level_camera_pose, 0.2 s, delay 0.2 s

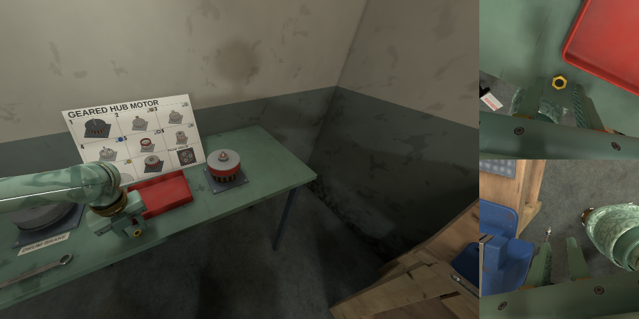R 496 329 -54, 1 100 -1, -56 0 -83, 21. L -305 455 225, 0 100 -1, 76 1 65, 38. Base. Camera 484, 0 64 77, 100 0 0
R624582236501600499444500417021 L424614306500600499576501565038 B500500500

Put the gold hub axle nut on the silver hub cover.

L424617306500600499574501567038
